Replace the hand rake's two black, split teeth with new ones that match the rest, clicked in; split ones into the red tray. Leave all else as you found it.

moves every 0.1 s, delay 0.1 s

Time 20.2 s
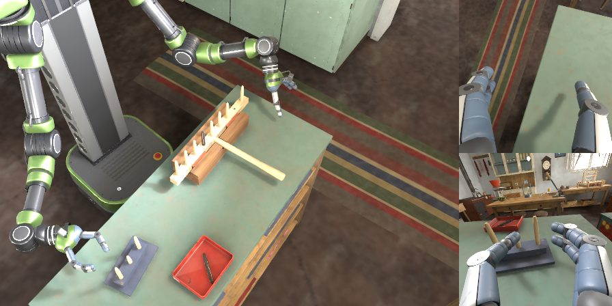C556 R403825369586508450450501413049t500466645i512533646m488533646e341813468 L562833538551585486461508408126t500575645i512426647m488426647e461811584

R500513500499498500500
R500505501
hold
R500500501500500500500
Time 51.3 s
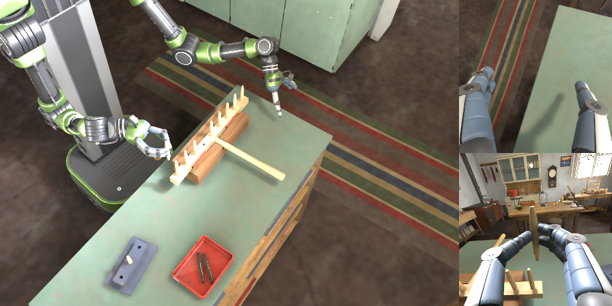C556 R454786448583506445445500417005t500488644i512510646m488510647e340825513 L562833538551585486461508408126t500575645i512426647m488426647e461811584

R524504577499502499500
R525510570
R527517559
R528529541500500500500
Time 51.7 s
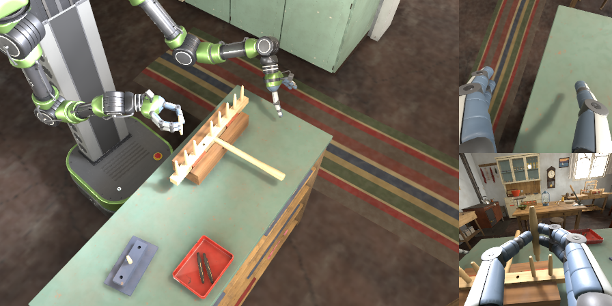C556 R462788475581506442442501419005t500488644i512510646m488510647e334825516 L562833538551585486461508408126t500575645i512426647m488426647e461811584

R528538523
R526544506
R523545495
R518541490t500533479i500469481m500468481
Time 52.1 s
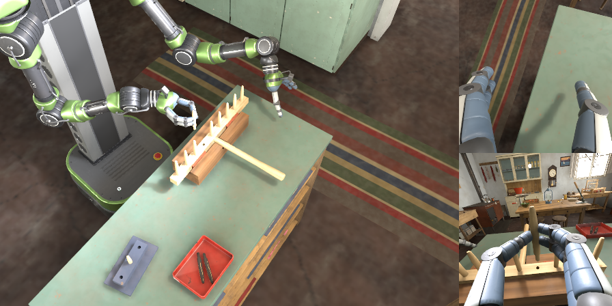C556 R473800486581505441441500419005t500488644i512510646m488510647e336825515 L562833538551585486461508408126t500575645i512426647m488426647e461811584

R513533489
R508522492
R504512495
R502505498
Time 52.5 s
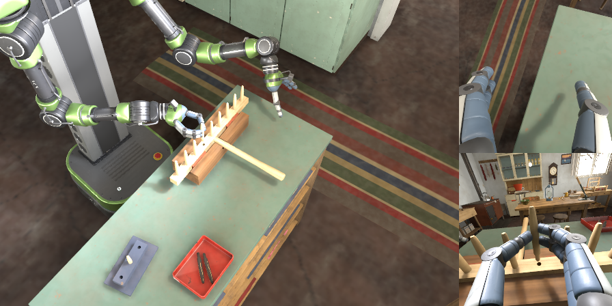C556 R478812483581506442442500419005t500488644i512510646m488510647e339825514 L562833538551585486461508408126t500575645i512426647m488426647e461811584

hold
R499500500
hold
hold
hold
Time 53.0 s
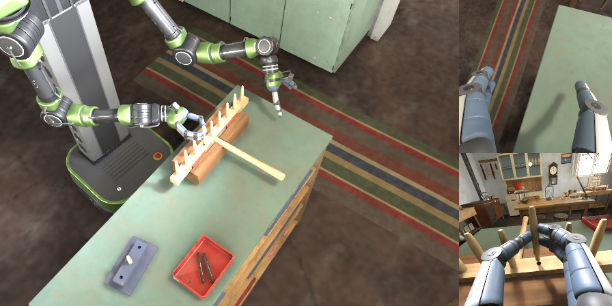C556 R479814482581506442442500419005t500488644i512510646m488510647e340825514 L562833538551585486461508408126t500575645i512426647m488426647e461811584

hold
hold
R498499500
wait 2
R498502500
R498504499
R498505499
R498505500
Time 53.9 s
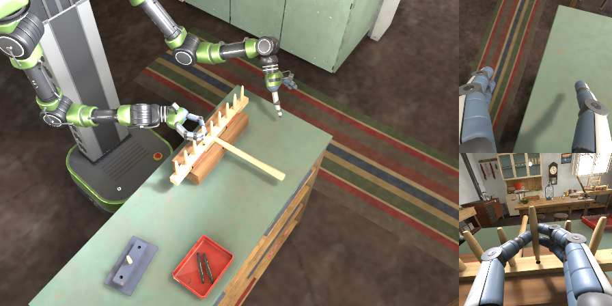C556 R479815482581506442442500419005t500488644i512510646m488510647e339825514 L562833538551585486461508408126t500575645i512426647m488426647e461811584

R498507500
R498507500
R499505500
hold
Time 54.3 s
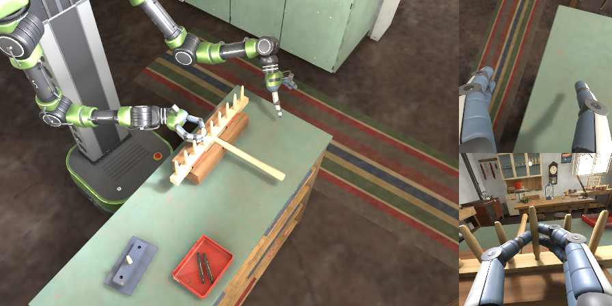C556 R479818482581506442442501419005t500488644i512510646m488510647e339825514 L562833538551585486461508408126t500575645i512426647m488426647e461811584

hold
hold
R499504500
R499509500501500500500t500533480
R499513500
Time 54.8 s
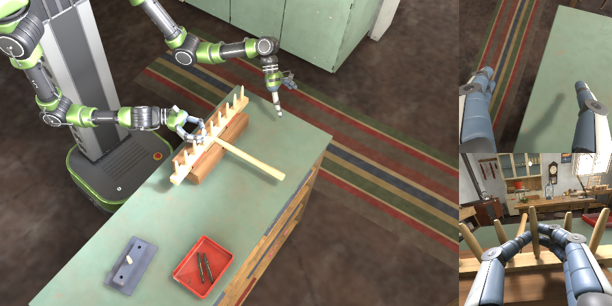C556 R479819482581506442442500419005t500488644i512510646m488510647e339825514 L562833538551585486461508408126t500575645i512426647m488426647e461811584

R498513500
R498512500
R498512500
R499512500
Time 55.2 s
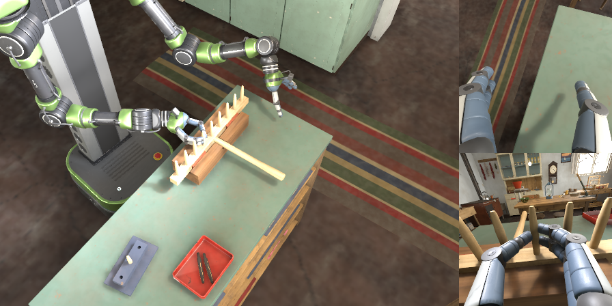C556 R479822482581505442442501419005t500487644i512510646m488510647e338825515 L562833538551585485461508408126t500575645i512426647m488426647e461811584

R499511500t500535476i500471483m500469482
R499506500
R499501500
R499498500
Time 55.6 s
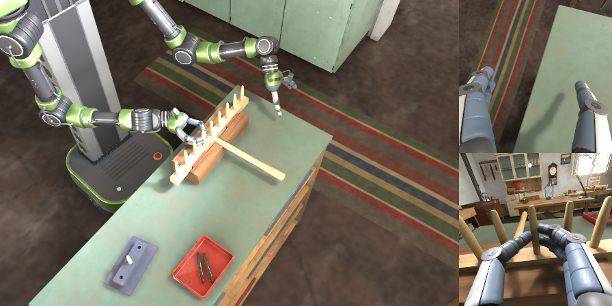C556 R479822482581504442441501419005t500488644i512510646m488510647e339825514 L562833538551585485461508408126t500575645i512426647m488426647e461811584

R499497500
R499497500
hold
hold
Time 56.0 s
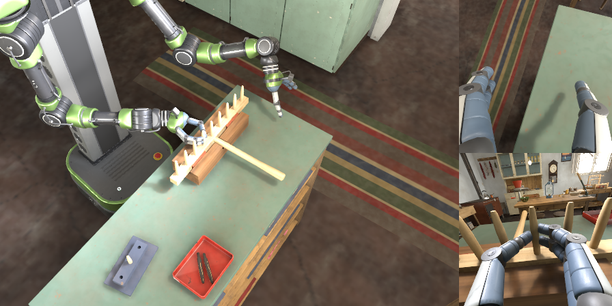C556 R479822482581506442442501419005t500488644i512510646m488510647e338826515 L562833538551585486461508408126t500575645i512426647m488426647e461811584

Rt500527484i500477488m500476487
R499499500t500510496i500492497m500491497
R498499500t500499500i500501500m500501500
R496499501t500498500i500502500m500502500
R491497505t500497500i500503500m500503500
R484495511t500497500i500504500m500504500
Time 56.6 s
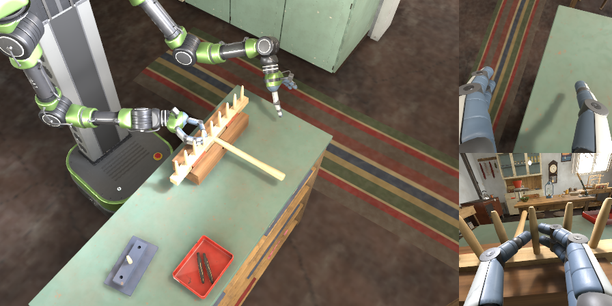C556 R478821482581506442442501419011t500485644i512513646m488513647e338825515 L562833538551585486461508408126t500575645i512426647m488426647e461811584

R473491519t500487501i500513500m500514500
R465488525500499501500t500482501i500519500m500519499
R466482525503499505500t500486501
R472479521507499510500t500492500
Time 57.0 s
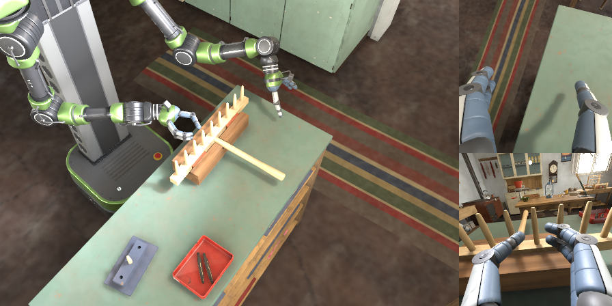C556 R469818489581507442442501418038t500471645i512527647m488527647e330825515 L562833538551585486461508408126t500575645i512426647m488426647e461811584

R480476514512500516500t500497500m500504500
R484475510516501521500
R487473507518501524500
R487473507518501525500
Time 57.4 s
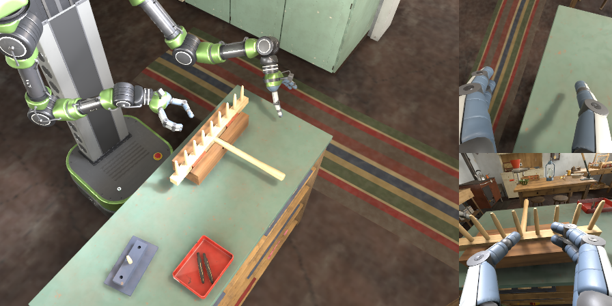C556 R462811494578531446443501418049t500466645i512533646m488533646e327825515 L562833538551585486461508408126t500575645i512426647m488426647e461811584

R488474506517500525500
R488476507515500523500
R489479506512500519500
R491483505509500514500
